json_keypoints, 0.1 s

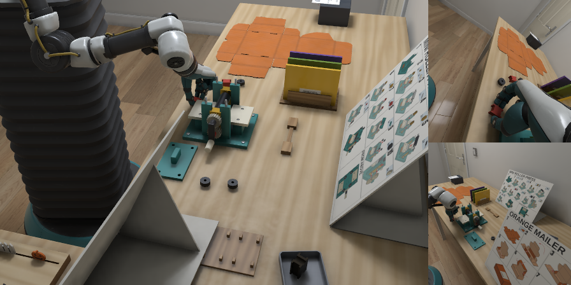R 446 -225 19, 0 0 -100, 52 86 -1, 22, tips 15 29 124, 23 66 125, 7 65 125, -10 40 66, -22 39 60. Base. Camera 522 -1340 720, -2 79 -61, 100 1 -1
{"arm": {"points": [446.8, -224.3, 138.6, 435.5, -242.6, 18.8, 457.0, -207.1, 18.5], "thumb": [15.0, 28.7, 124.4], "index": [23.5, 65.9, 125.0], "middle": [6.5, 64.6, 125.1], "ring": [-9.8, 40.0, 65.8], "little": [-21.6, 38.7, 59.9]}, "base": [0.0, 0.0, 0.000]}

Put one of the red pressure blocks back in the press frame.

{"arm": {"points": [446.8, -224.4, 137.2, 437.7, -239.7, 17.3, 455.5, -210.3, 17.1], "thumb": [15.0, 32.6, 124.4], "index": [23.6, 62.5, 125.0], "middle": [6.5, 59.7, 125.1], "ring": [-9.9, 39.9, 65.7], "little": [-21.2, 39.2, 59.6]}, "base": [0.1, -0.2, 0.000]}
